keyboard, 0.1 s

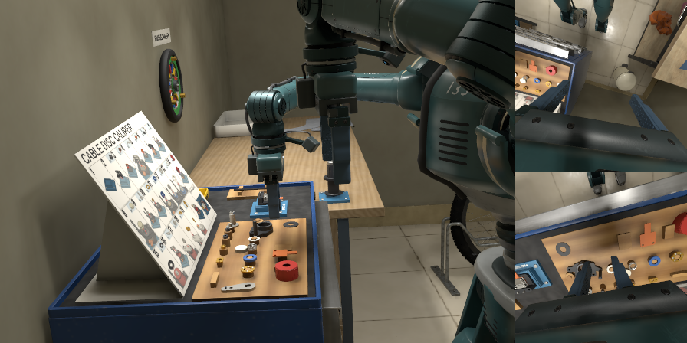R 4 389 1149, 1 100 0, -7 0 -100, 36. L 87 203 771, 0 100 0, 1 0 -100, 110. Base. Camera 466, -2 26 97, 100 8 0

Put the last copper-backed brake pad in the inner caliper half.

R> d1 r1 s26
